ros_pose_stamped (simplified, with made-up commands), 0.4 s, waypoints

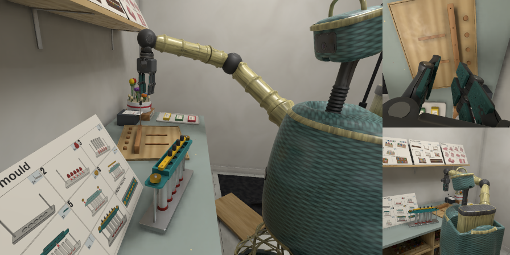R 806 -147 277, 0 0 -100, 100 5 0, 32. Base. Camera 282 745 474, 28 -89 -35, -94 -33 8
pose: {position: {x: 0.8064, y: -0.1467, z: 0.2772}, orientation: {x: -0.688, y: -0.726, z: 0.001, w: 0.000}}
gripper: {position: 0.0317}
base: {forward: 0.0000, left: 0.0000, turn_left: 0.000}

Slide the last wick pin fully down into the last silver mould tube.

pose: {position: {x: 0.8864, y: -0.2211, z: 0.2509}, orientation: {x: -0.690, y: -0.723, z: -0.001, w: -0.004}}
base: {forward: 0.0000, left: 0.0001, turn_left: 0.000}
